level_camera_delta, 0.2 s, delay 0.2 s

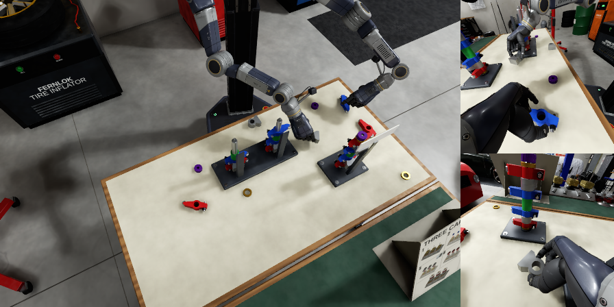R 327 1040 678, 46 88 12, 25 0 -97, 18, tips 15 23 124, 14 69 125, 7 43 65, -9 41 57, -21 40 52. L 529 1051 886, -32 88 35, 74 0 68, 32, tips 15 -14 124, 15 -79 125, 7 -44 74, -10 -40 66, -21 -39 60. Base. Camera 1094, -2 87 50, 100 2 0

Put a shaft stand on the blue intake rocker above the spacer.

R500452509500521501485t502523494i504478493m500501498r499502499l500501499 L500500500500500500500t500500500i500500500m500500500l500500500 B500500500
